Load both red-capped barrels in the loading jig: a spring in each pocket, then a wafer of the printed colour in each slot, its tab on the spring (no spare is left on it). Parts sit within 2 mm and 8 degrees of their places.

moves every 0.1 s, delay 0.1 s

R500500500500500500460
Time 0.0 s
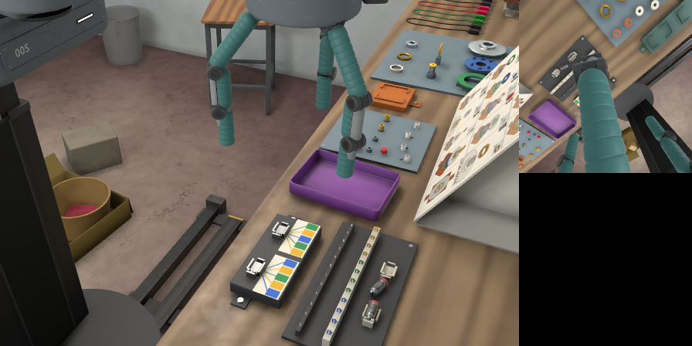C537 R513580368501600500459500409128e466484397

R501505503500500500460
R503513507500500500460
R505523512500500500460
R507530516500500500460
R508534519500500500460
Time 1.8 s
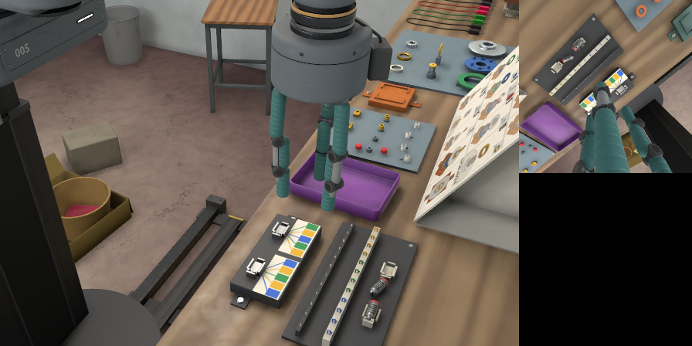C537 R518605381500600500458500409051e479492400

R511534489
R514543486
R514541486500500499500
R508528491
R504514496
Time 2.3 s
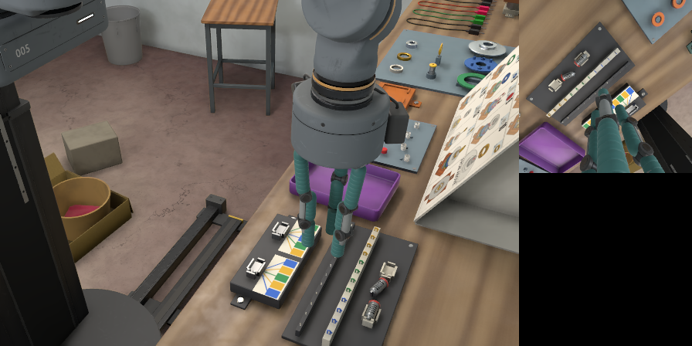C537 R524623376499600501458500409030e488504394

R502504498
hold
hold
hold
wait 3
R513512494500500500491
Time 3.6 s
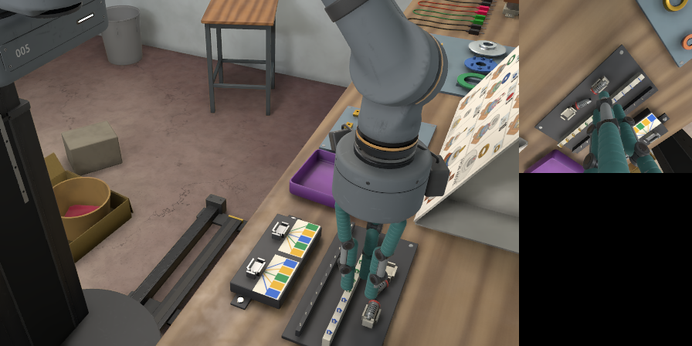C537 R537636370499600501458500409021e497524390

R505505498
R502505499
R501504499
hold
hold
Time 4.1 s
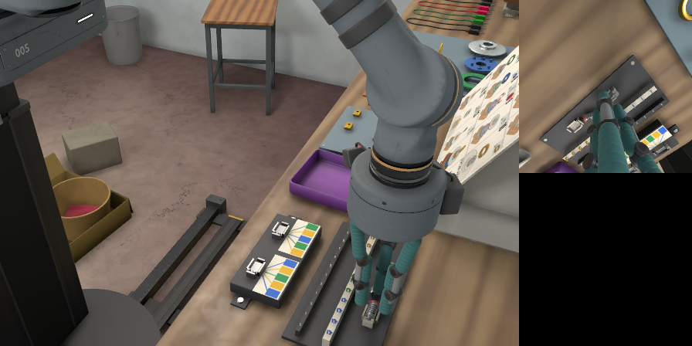C537 R540639369500600500458500409021e498530389

R500500500
hold
hold
R500504500
R500508500
R500509500
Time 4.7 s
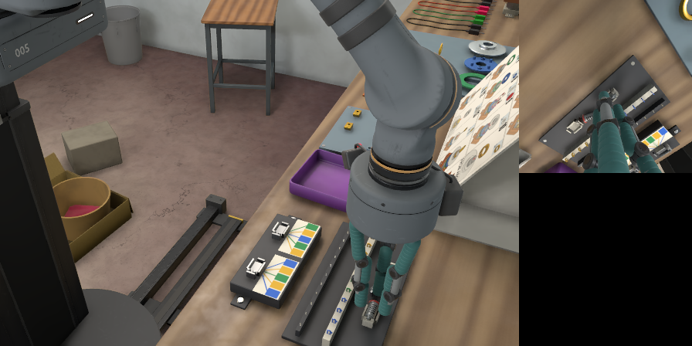C537 R540640368500600500458500409021e498530389

R500506500
hold
hold
hold
R500500500500500500490
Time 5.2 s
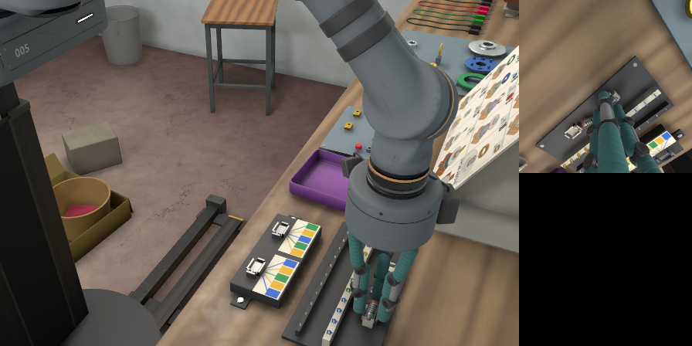C537 R540643369500600500458500409021e499532389

hold
hold
hold
hold
R500500500500500500493
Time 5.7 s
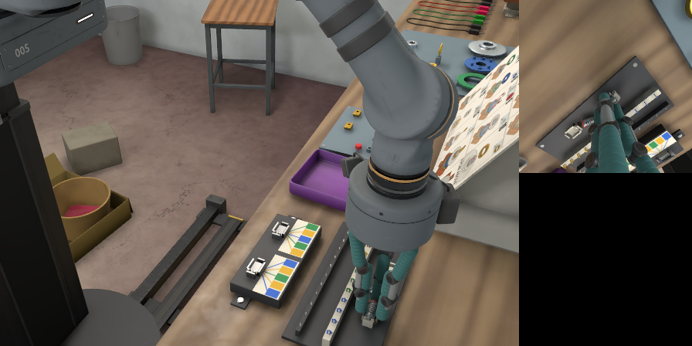C537 R540643369500600500458500409016e499532389

hold
R500500500500500500504
hold
hold
R500494500
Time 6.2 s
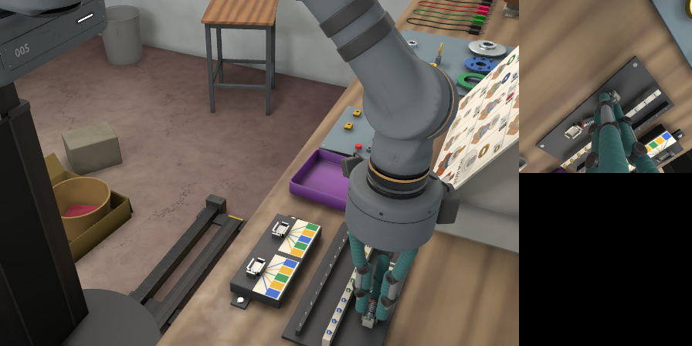C537 R540643368500600500458500409015e499532389

R500484500
R495480503
R486484507
R476490513
R466492517
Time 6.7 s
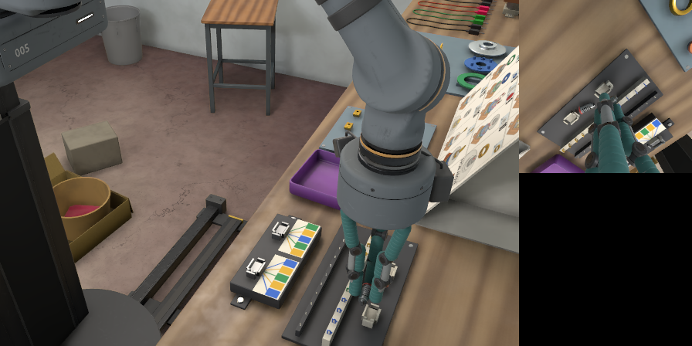C537 R536636370501600500458500409015e497524390

R461493520
R458495521
R458499522
R459502522
R462503520
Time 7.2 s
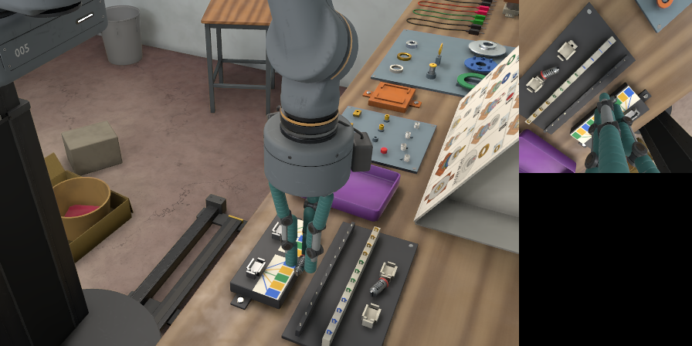C537 R515633380501600500458500409015e490508393

R468504516
R478504511
R488504506
R496504502
R499505501
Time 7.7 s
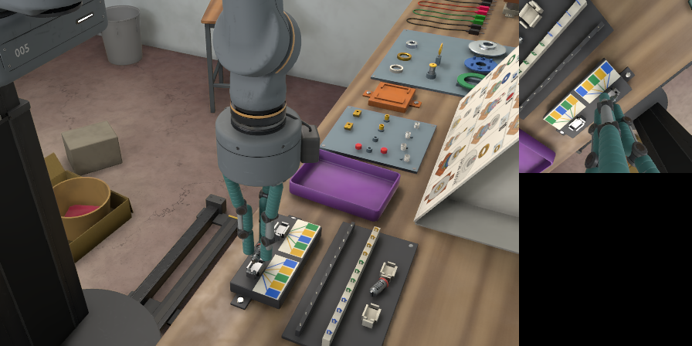C537 R503635386501600500458500409015e488505393

R500505500
R500503500
hold
hold
R500500500
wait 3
R500501499
R500502499
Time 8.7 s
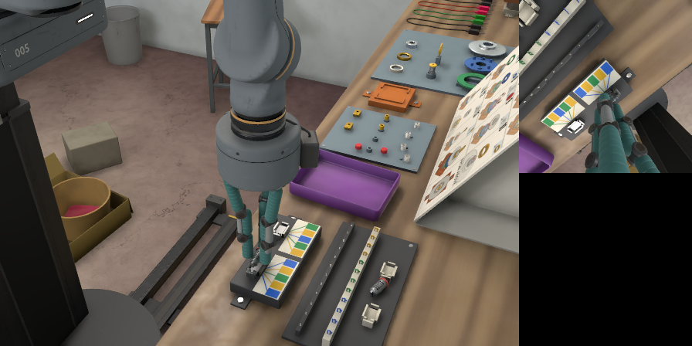C537 R502637386500600500458500409015e489506393

R500503499
R500505499
R499504499
R499502498
R500503498
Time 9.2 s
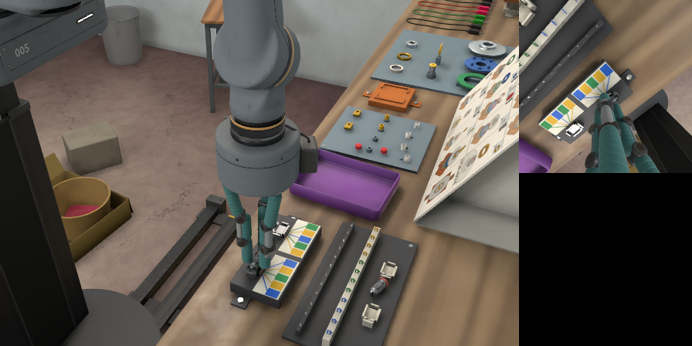C537 R502639386500600500458500409015e490508392

R500504499
R500503499
hold
hold
R500502499499500500510
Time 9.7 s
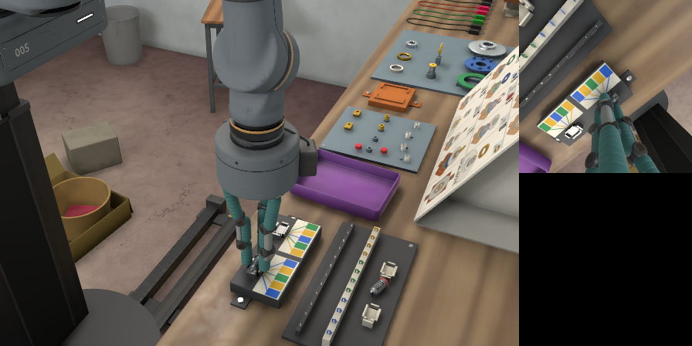C537 R502640386500600500458500409015e490509392

R500502499499500500505
R500501500500500500500
R500501500
hold
hold
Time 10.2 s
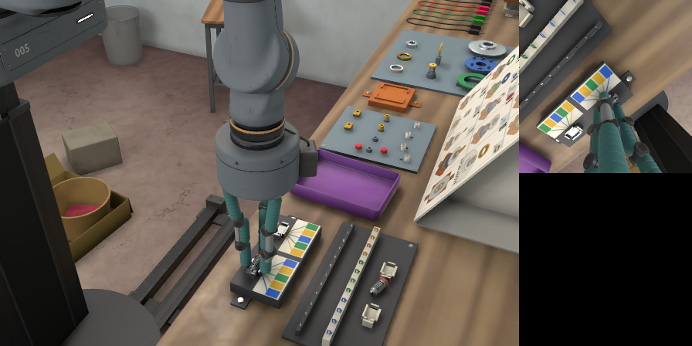C537 R502640385500600500458500409020e490509392

R500494500500500500508
R501488499
R509488497501502499500
R520493495503505497500
R533495493506508495500
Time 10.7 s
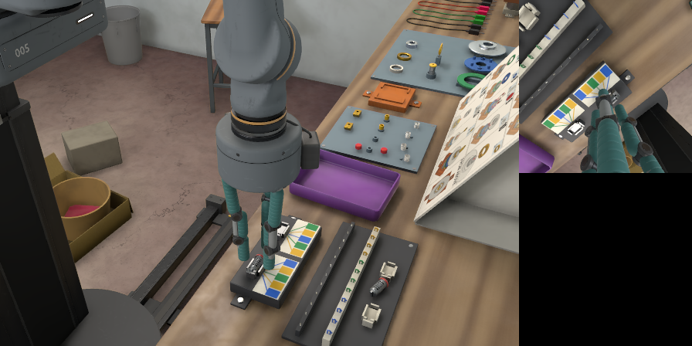C537 R504636385501600500457500410028e489506392

R541496491507510494500
R544497490508511493500
R545498490508511493500
R545500489508511493500
R544502489508511494500
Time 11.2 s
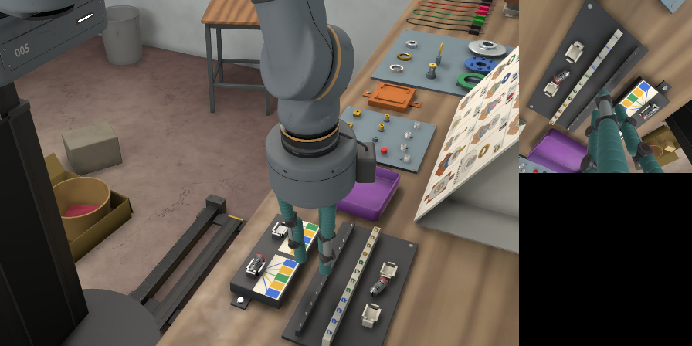C537 R524634381511599512443516420028e489511387

R537503491507509495500
R529503493506507495500
R518502495504505496500
R508503497
R503506499
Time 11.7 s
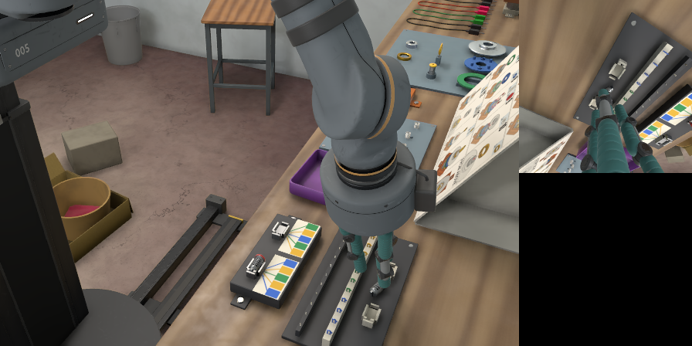C537 R542635378521595521433530432028e492522383

R501508499
R500507500
R500505500
hold
hold
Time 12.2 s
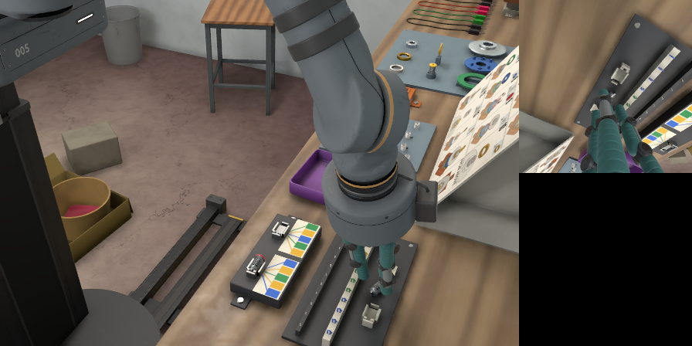C537 R543638377522595521433530432028e492525382

hold
R501502500500501500492
R501504501
R501506501
R501506501
R502507501
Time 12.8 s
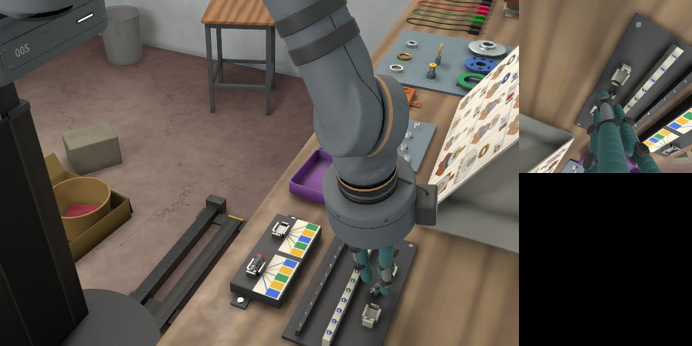C537 R543640378522595521433530433020e493526382

R502506502
R501505502
R501504501
hold
hold
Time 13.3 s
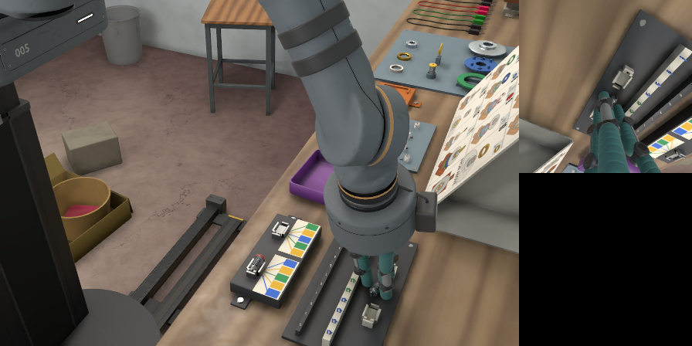C537 R544643378522595521433530433020e494528382

hold
R500500500500500500491
hold
hold
hold
hold
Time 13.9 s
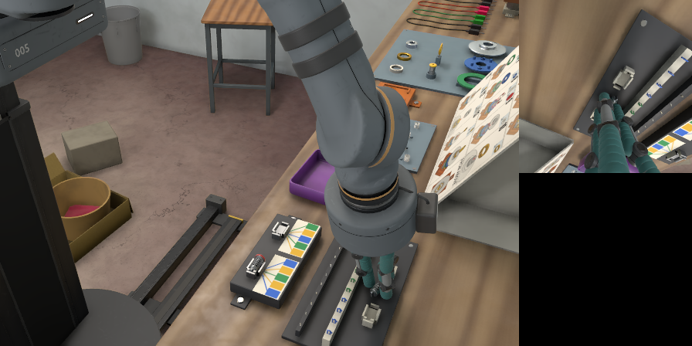C537 R544643378522595521433530433016e494529383

R500500500500500500493
hold
R500500500500500500504
hold
hold
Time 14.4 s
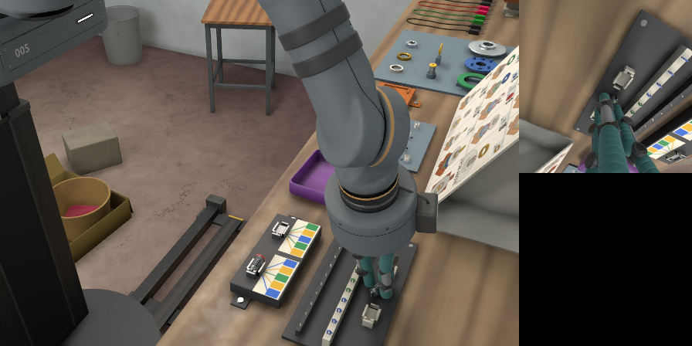C537 R544643378522595521433530433015e494529383

hold
hold
R499489500
R498479501
R492480507500497501500
R484487515500494503500
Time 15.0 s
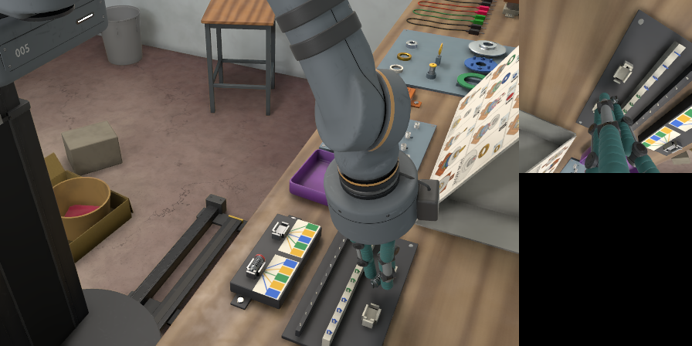C537 R543637379522595521433530432015e493524383

R475491522500492504500
R468492527500490504500
R465494530500488504500
R465496530501488505500
R466500530501488505500
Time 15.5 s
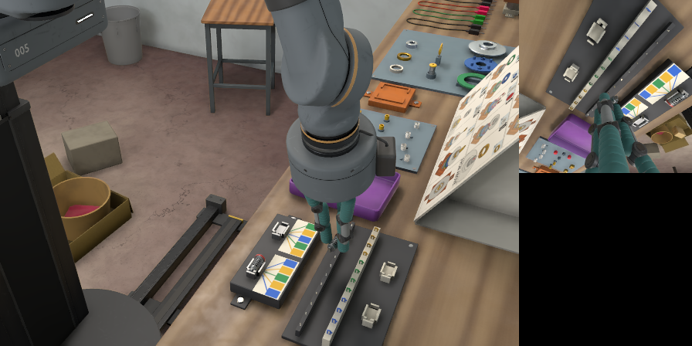C537 R528633391513597523444526421015e491513388

R466502530501488505500
R470504526501490504500
R477504520501493503500
R486504512501495502500
R494503506
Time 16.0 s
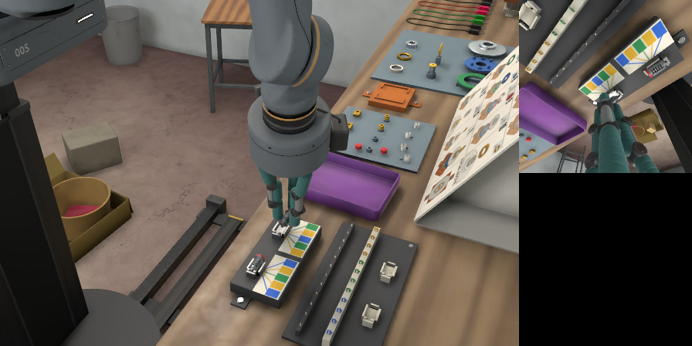C537 R512635404502597525458524413015e491508394

R498504502
R499505501
R500504500
R500503499
hold
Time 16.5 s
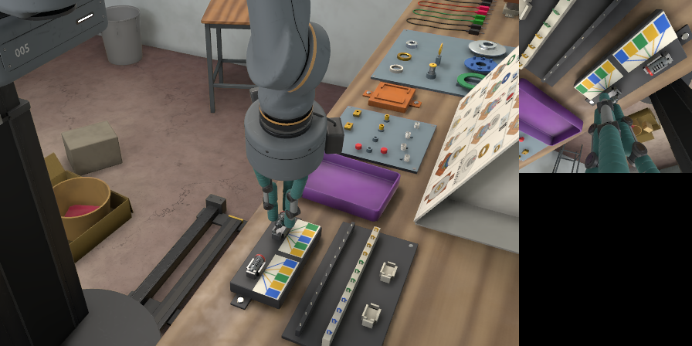C537 R511637405501597525458524412015e492510394

hold
hold
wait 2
R502503502500499497500
R501505501498499495500
R498504498
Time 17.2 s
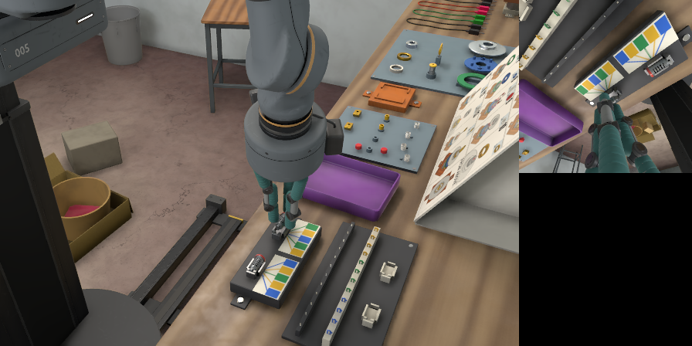C537 R511637405503597526459524412015e492510394

R497502497
R498502498
R499503498499500500500
hold
hold
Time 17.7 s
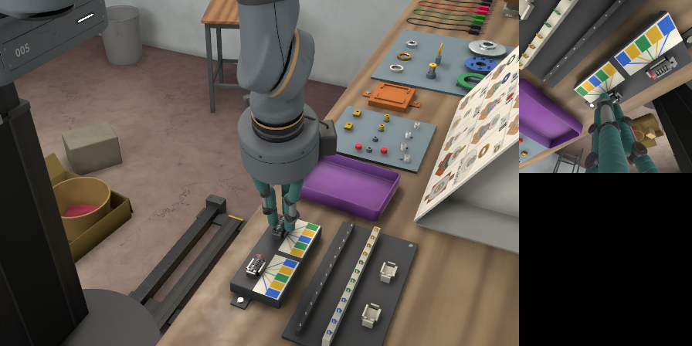C537 R511639405506597524460524412015e492511393

hold
R499501498500501500510
R499501498500501500505
hold
R499501499
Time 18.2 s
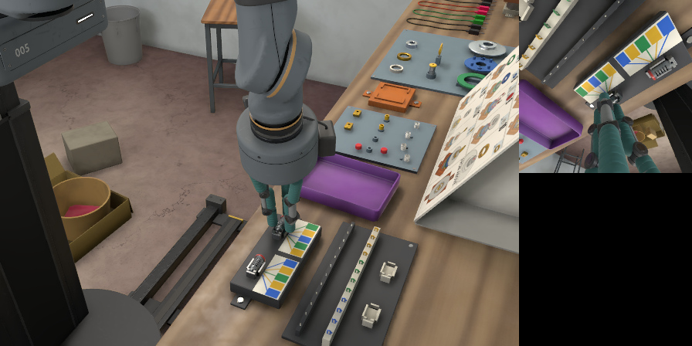C537 R511639405507597524460525412019e492511393

hold
hold
R499501500500500501490
hold
hold
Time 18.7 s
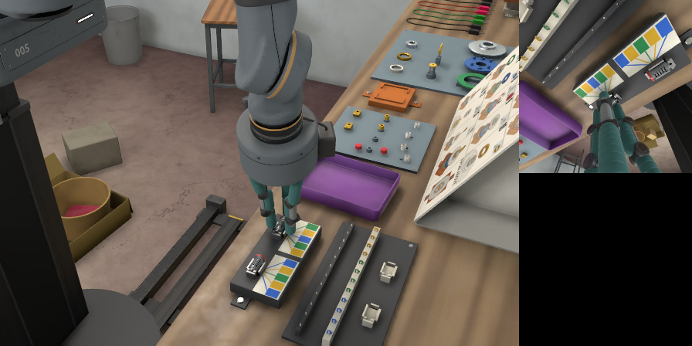C537 R511639404506597524459524412019e492511393

hold
hold
R500501499500500500493
hold
R499501499500500500504
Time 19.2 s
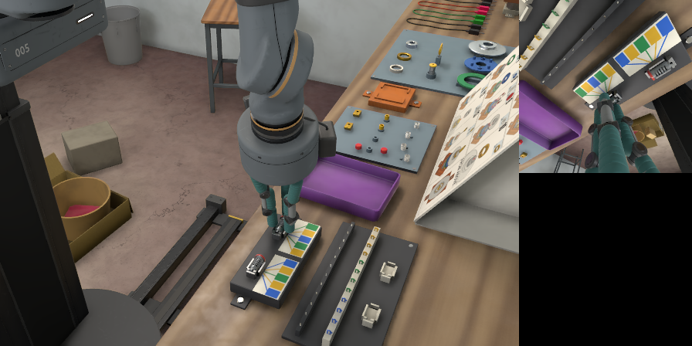C537 R511639405506597524459524412015e492511393

R499497499
R499491499
R500490499499500500500
R500494500
hold
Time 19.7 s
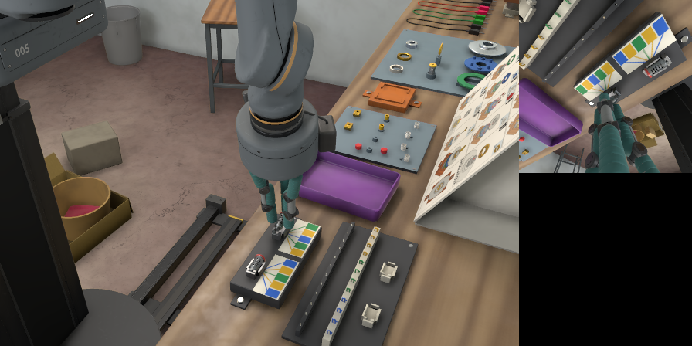C537 R511636404506597523459524412015e490508394

R501500500
hold
hold
R501501501495498504500
R502503502490496509500
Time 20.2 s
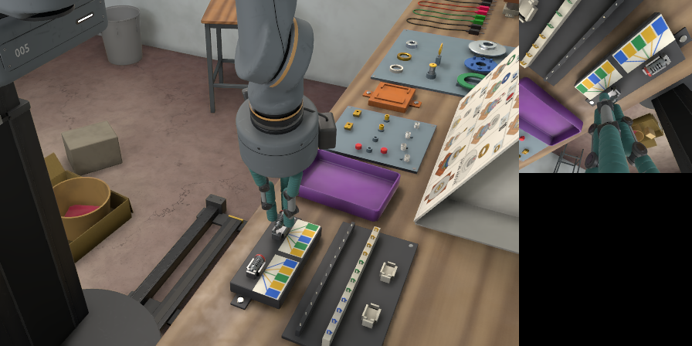C537 R511636404506597523460524412015e490508394

R503505502490497508500
R502506501494499503500
R500504499
R498502497
R499502498
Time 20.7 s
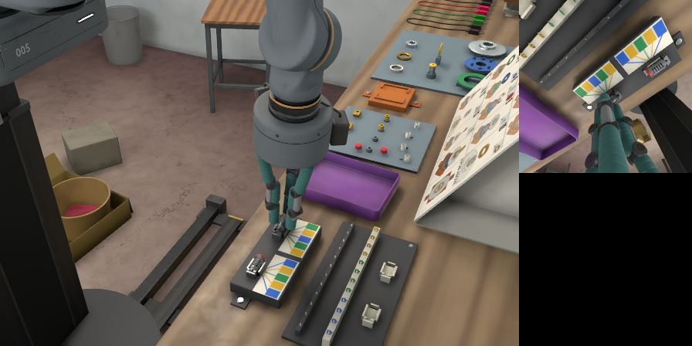C537 R511638405497599512462510408015e495509402

R499505498
R499505498
hold
hold
R499502497500500500510
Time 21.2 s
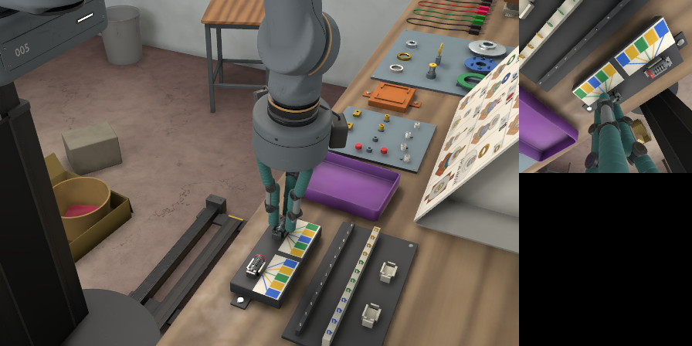C537 R511639405497599512462510408015e495510402

R499502497500500500505
hold
hold
hold
hold
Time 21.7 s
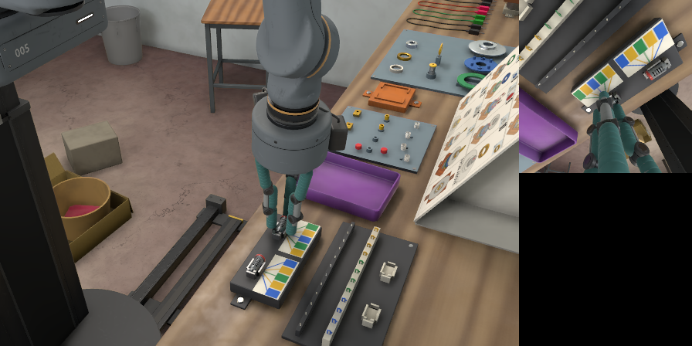C537 R511639404498599513462511408021e495510401

R500500500499500500490
hold
hold
R500500498500500500500
hold
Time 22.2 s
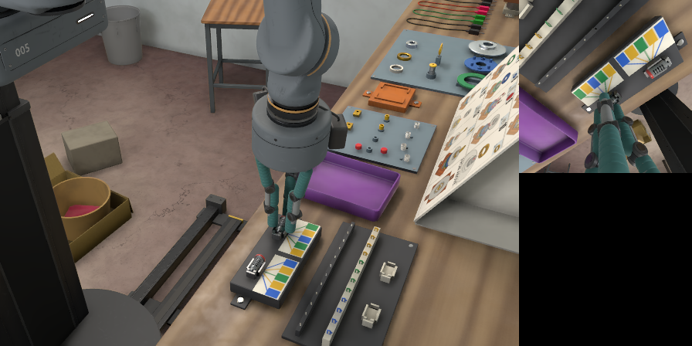C537 R511639405497599512462510408016e496510402

R500500497500500500493
hold
hold
R500500498499500501504
R500498499498500505500
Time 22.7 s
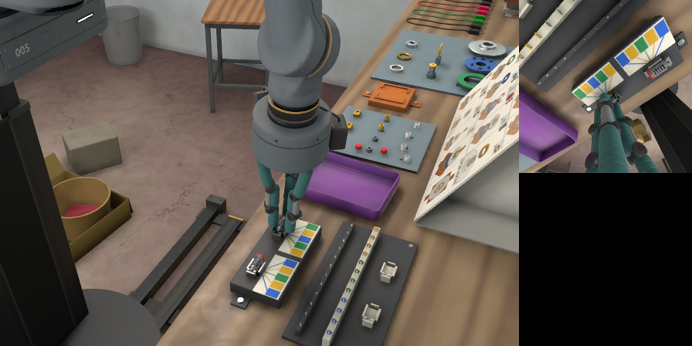C537 R511639405497599513462511408015e496510402

R500496499496500508500
R500496499496500509500
R500496499497499508500
R500497499498499505500
hold
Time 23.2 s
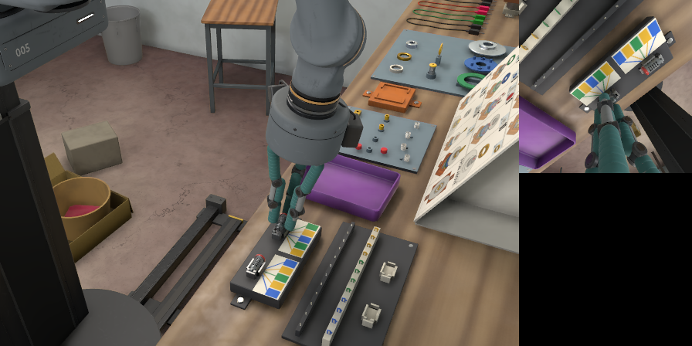C537 R511638405484599507461500408015e498512407

R500500501
hold
hold
hold
R500500501499502497500
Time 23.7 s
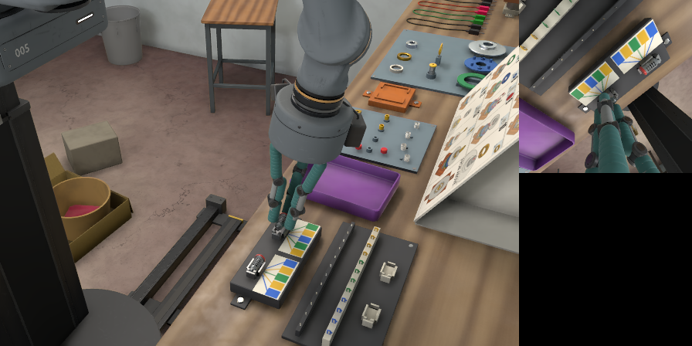C537 R511637405483598506462499408015e499512408

R500500501498504495500
R500501501499503496500
R500503500
R500504499
R500504499
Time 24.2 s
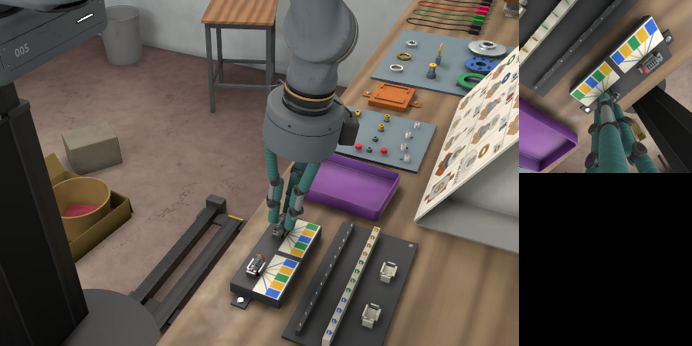C537 R511638405488599505458499409015e498511408

R500503499
R500503500
hold
hold
hold
R500500500500500500510
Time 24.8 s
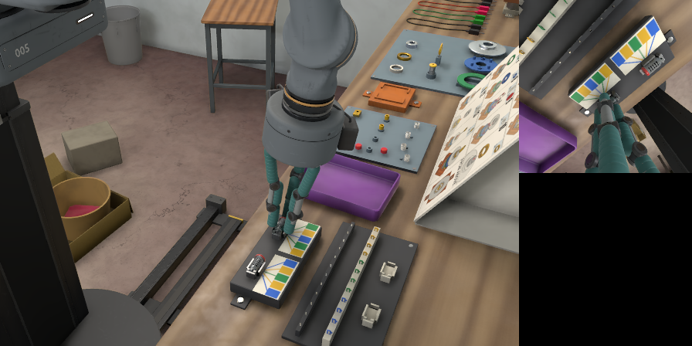C537 R511640405488599505458499409015e499512407

R500500500500500500505
hold
hold
hold
hold
R501493499
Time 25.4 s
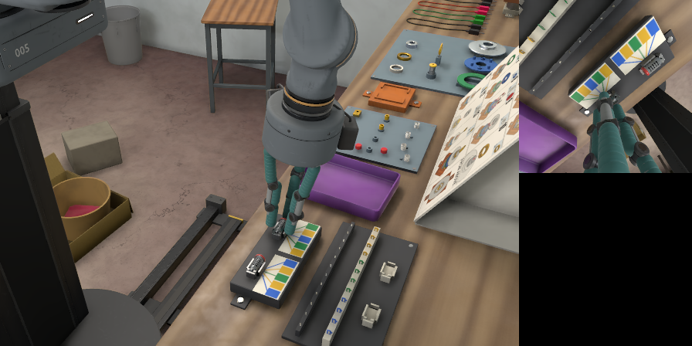C537 R511640405488599505458499409020e499512407

R502486499
R501489499
R500496500
hold
hold
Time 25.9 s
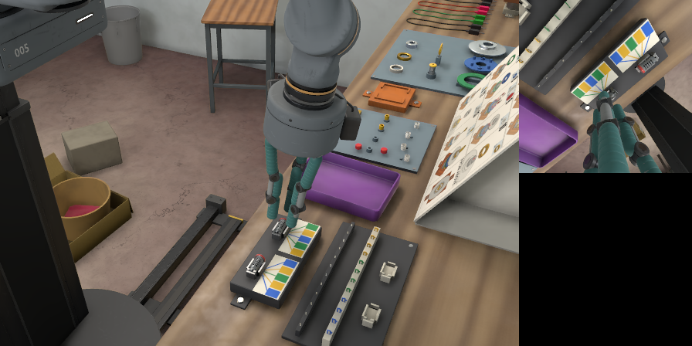C537 R512635405488599505458499409020e497509408

R501500489501497501488
R502500476502492501500
R504501462503488502500
R505502455504485502500
R505503451505484502500
